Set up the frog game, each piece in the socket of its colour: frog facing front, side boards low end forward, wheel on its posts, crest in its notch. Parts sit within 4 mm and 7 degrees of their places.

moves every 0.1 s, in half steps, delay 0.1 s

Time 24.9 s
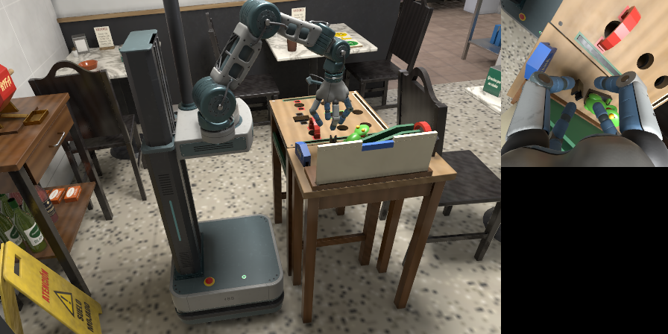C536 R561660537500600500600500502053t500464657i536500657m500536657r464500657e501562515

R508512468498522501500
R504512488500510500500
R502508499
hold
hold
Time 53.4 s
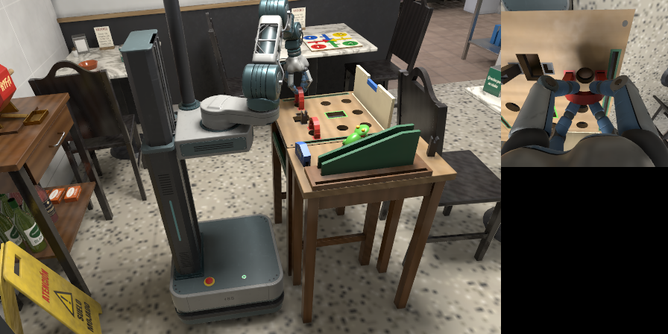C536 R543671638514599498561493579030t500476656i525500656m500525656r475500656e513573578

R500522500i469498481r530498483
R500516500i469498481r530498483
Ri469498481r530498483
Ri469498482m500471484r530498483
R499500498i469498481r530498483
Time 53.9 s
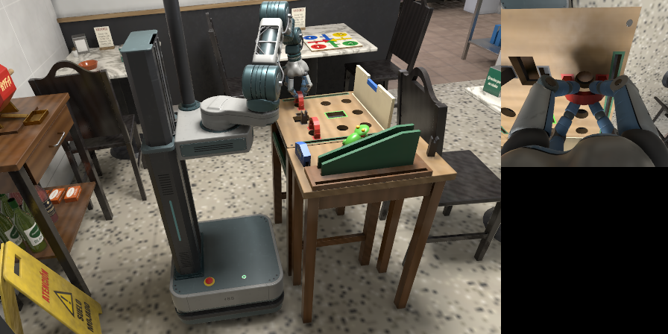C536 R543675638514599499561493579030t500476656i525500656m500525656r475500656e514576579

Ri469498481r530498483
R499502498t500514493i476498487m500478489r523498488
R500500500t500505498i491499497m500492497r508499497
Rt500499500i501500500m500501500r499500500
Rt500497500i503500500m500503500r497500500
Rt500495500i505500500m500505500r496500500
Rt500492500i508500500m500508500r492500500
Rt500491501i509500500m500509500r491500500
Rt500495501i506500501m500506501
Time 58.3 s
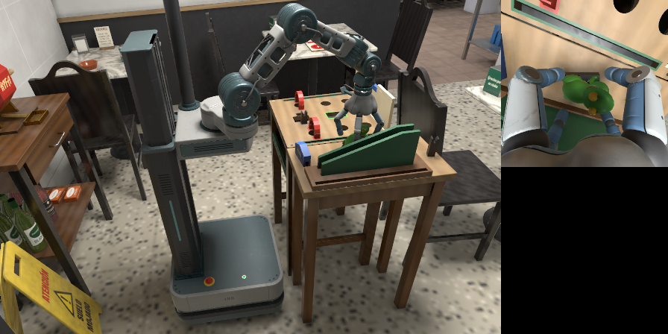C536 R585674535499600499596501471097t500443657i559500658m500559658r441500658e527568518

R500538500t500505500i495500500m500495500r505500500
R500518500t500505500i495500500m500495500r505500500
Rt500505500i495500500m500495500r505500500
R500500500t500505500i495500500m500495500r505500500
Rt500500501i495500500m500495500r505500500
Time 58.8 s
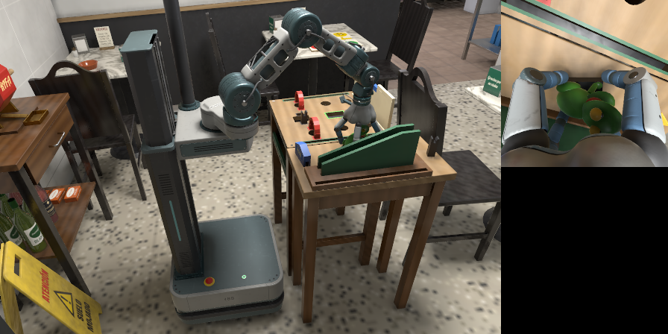C536 R585680535499600499596500471083t500450657i552500658m500552658r448500658e530571519

Rt500499500i495500500m500495500r505500500
Ri495500500m500495500r500500499
Ri495500500m500495500r499500500
Ri495500500m500494500
Ri495500500m500494500
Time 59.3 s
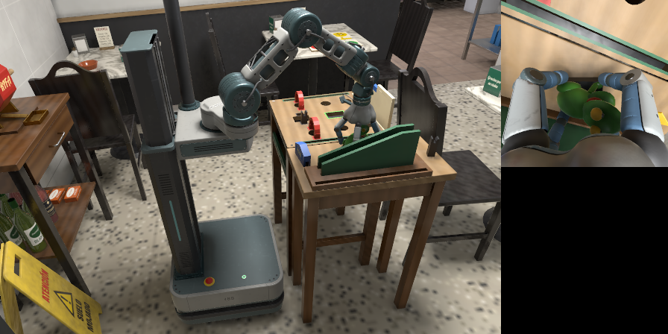C536 R585680534500600500596500471077t500449657i545500658m500545658r449500658e530571519

Ri495500500m500494500
Ri495500500m500494500
Ri495500500m500494500
Ri494500500m500498500
Rt500504499i493500498m500493498r507500499
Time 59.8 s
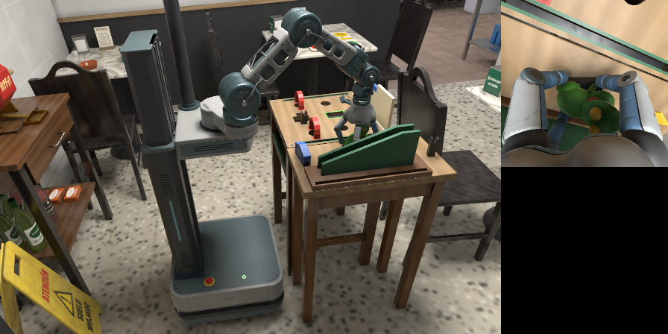C536 R585680535500600500596500471071t500449657i539500658m500539658r448500658e530571519

Rt500514497i480500492m500480492r521500495
Rt500522494i468500485m500467485r534500489
Rt500524493i464500483m500464482r537500487
Rm500464483r536500488
R501502502t500522494
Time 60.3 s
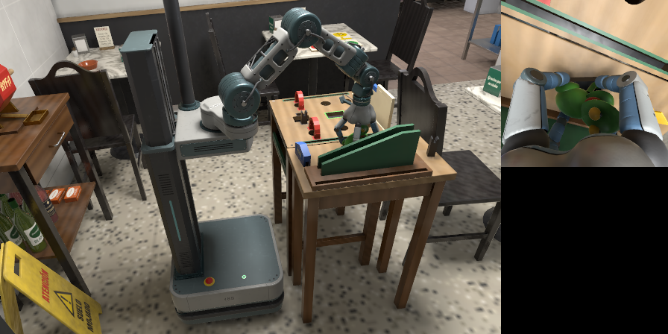C536 R585680534500600500596500471066t500452656i538500658m500538658r451500657e530571519

R501502502498500501500
hold
hold
hold
R501482509498492501500
R500466519498480501500
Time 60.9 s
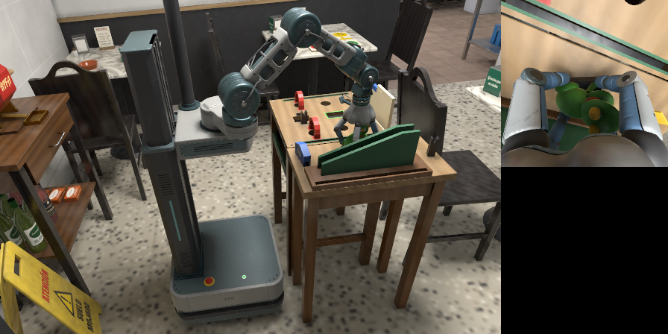C536 R585680534500600500596500471066t500452656i539500658m500537658r452500657e530571519

R500456540498460501500
R496452555498442501500
R495462565500432500500e492494527
R494474567500430500500e494502528
R494482567501430502500
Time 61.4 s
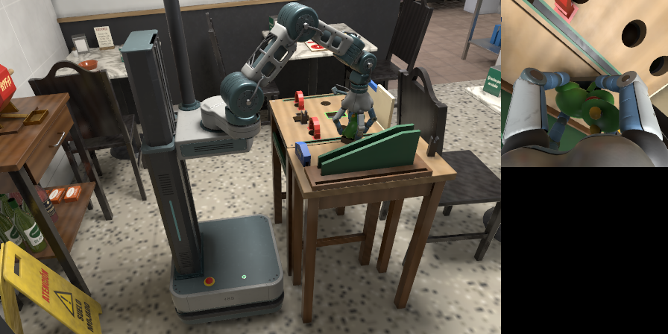C536 R584673545500600499599500511065t500452656i539500658m500537658r452500657e528568524

R496484567501428502500
R496486567500428500500
R495486565500430500500
R494488567500430500500
R494490567500430500500
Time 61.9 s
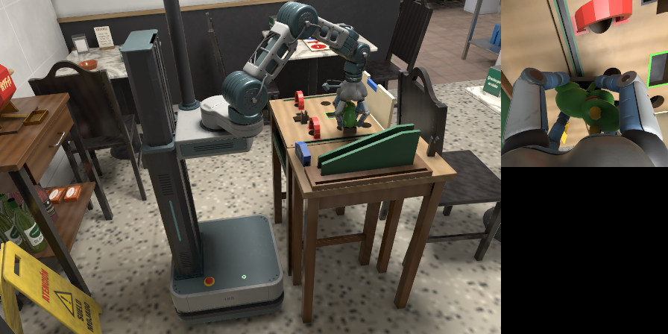C536 R583670563500600500573500569065t500452656i539500658m500537658r452500657e529569532

R494490567500430500500i463500482m501466483
R494488564500430500500m501466483
R495490565500430500500m501466483e503512534
R495492565500430500500m502466483
R494492567500428500500m502466483
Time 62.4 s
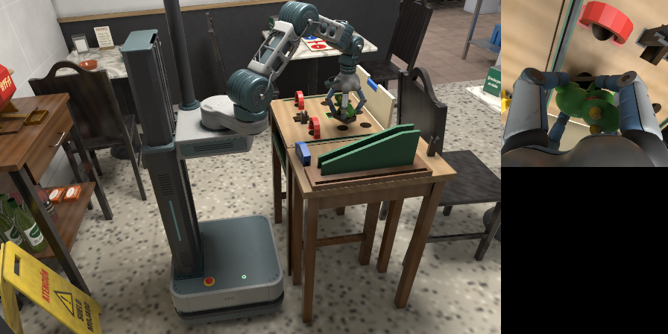C536 R582669580499600500517500599065t500452656i539500658m500537658r452500657e530571542

R495492565501428497500m502466483
R494496567501430497500m502466483
R493498565500430500500m502466483
R495502565500430500500m502466483r534500488
R496508563502432499500m502466483
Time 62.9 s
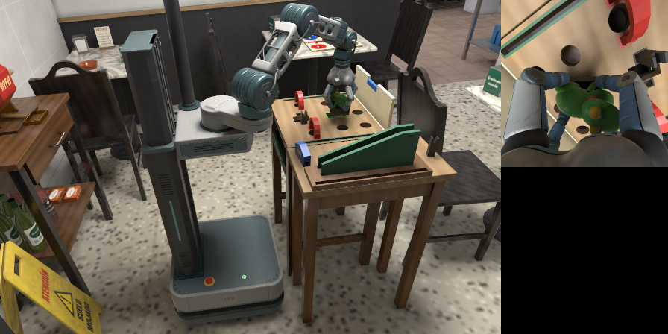C536 R580670598499600500453500588065t500452656i539500658m500537658r452500657e533575553

R494518549501446497500m502466483
R496524534501464497500m502466483e505528526
R498522516500482500500m502466483e507526514
R499512503m502466483e505512504
Rm502466483
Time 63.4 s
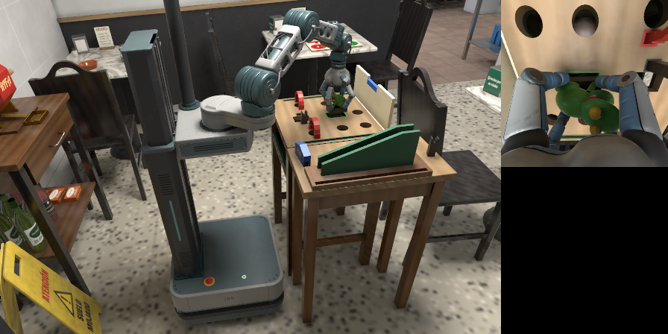C536 R579676609499600499421500561065t500452656i539500658m500537658r452500657e535581561

Rm503466483
Rm503466483
Rm503466483
Rm503466483
Rm503466483
Rm503466483
Rm503466483
R497490499i463499482m503466483r534499488
Ri463499482m503466483r534499488
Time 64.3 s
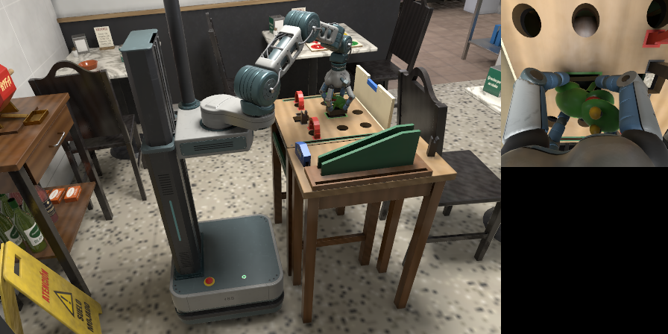C536 R579677609499600500421500561065t500452656i539500658m500537658r452500657e535581561

Ri463499482m503466483r534499488
Ri463499482m503466483r534499488
Ri463499482m503466483r534499488
R500498500m503466483r534499488
R500508500500504500500m503466483r534499488
R500518500i462499481m504466483r534499488
R499522498i462499481m504466483r534499488
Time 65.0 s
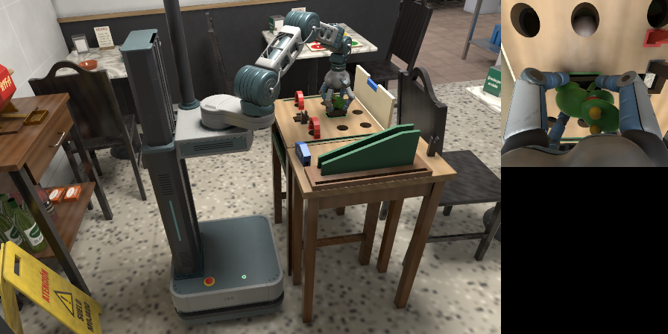C536 R579679609499600500422500562065t500452656i539500658m500537658r452500657e535582561

R499520498i462499481m504466483r534499488
R501520497500502500500i463499482m504466483r534499489
R502512499i463499482m504466484r534499489
R500500500502500499500i462499481m504466483r534499489
Ri462499481m504466484r534499489
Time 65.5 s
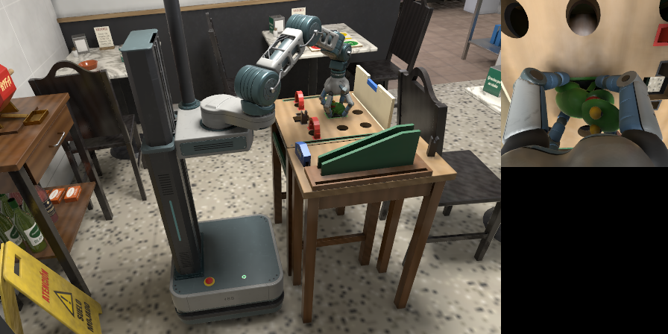C536 R579685609499600499423499563065t500452656i539500658m500536657r452500657e537585563

Ri462499482m504466484r534499489
Ri463499482m504466484r534499489
R499502498t500517496i471499488m503474489r526499493
R499500498t500506499i490500497m501491497r509500498
Rt500499500i501500500m500501500r499500500
